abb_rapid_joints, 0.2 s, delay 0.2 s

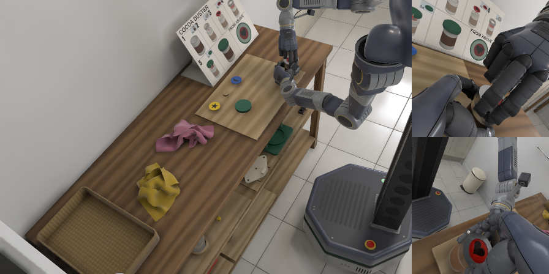R joints 53 48 -74 67 82 -95 -103, 431 -235 900, -1 0 -100, -39 92 1, 56, tips 15 10 124, 24 80 125, 6 81 125, -10 40 58, -21 40 53. L joints -59 23 39 44 86 -34 -37, 433 -234 860, -21 -92 -35, -98 22 0, 49, tips 15 -15 124, 23 -78 125, 6 -79 126, -10 -43 56, -22 -41 51. Torso joints 701. Base. Camera 76 1043 2053, 36 -52 -77, -90 -41 -15
T_ROB_R: MoveAbsJ [53.3,47.9,-74.2,67.3,81.9,-95.1,-103.3], vmax, fine, tool0;
T_ROB_R: g_MoveTo 55.9;
T_ROB_R: Set_thumb [15.1,9.8,124.3];
T_ROB_R: Set_index [24.4,80.0,125.3];
T_ROB_R: Set_middle [6.0,81.4,125.1];
T_ROB_R: Set_ring [-9.8,40.4,58.1];
T_ROB_R: Set_little [-21.2,40.3,52.7];
T_ROB_L: MoveAbsJ [-58.9,22.5,38.9,44.3,86.1,-33.7,-37.2], vmax, fine, tool0;
T_ROB_L: g_MoveTo 49.0;
T_ROB_L: Set_thumb [15.2,-14.6,124.4];
T_ROB_L: Set_index [23.5,-78.1,125.3];
T_ROB_L: Set_middle [6.1,-79.1,125.6];
T_ROB_L: Set_ring [-10.1,-42.6,56.1];
T_ROB_L: Set_little [-21.7,-41.3,50.9];
Set_torso [700.6];
Set_base [0.0,0.0,0.0];

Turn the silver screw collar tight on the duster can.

T_ROB_R: MoveAbsJ [75.6,31.0,-76.5,87.8,63.1,-77.9,-64.2], vmax, fine, tool0;
T_ROB_R: g_MoveTo 41.2;
T_ROB_R: Set_thumb [16.5,31.5,122.3];
T_ROB_R: Set_index [23.1,69.0,124.3];
T_ROB_R: Set_middle [6.4,70.4,123.1];
T_ROB_R: Set_ring [-9.8,41.7,56.5];
T_ROB_R: Set_little [-21.5,41.5,51.2];
T_ROB_L: MoveAbsJ [-58.8,22.6,38.9,44.1,86.2,-33.7,-37.4], vmax, fine, tool0;
T_ROB_L: g_MoveTo 34.0;
T_ROB_L: Set_thumb [17.5,-45.3,117.3];
T_ROB_L: Set_index [23.5,-62.1,122.3];
T_ROB_L: Set_middle [6.0,-62.8,121.1];
T_ROB_L: Set_ring [-10.4,-42.1,55.8];
T_ROB_L: Set_little [-21.2,-41.3,50.8];
Set_base [-0.1,0.0,0.0];
